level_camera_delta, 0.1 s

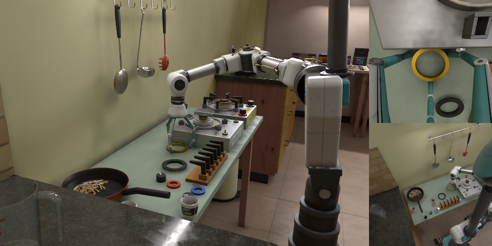R -25 565 1368, 0 100 0, 59 0 -81, 102, tips 0 -58 200, 50 28 200, -50 29 200. Camera 1357, 0 31 95, 100 -1 0

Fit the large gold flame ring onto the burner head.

R500501501500500500505t500498500i502501500m497501500
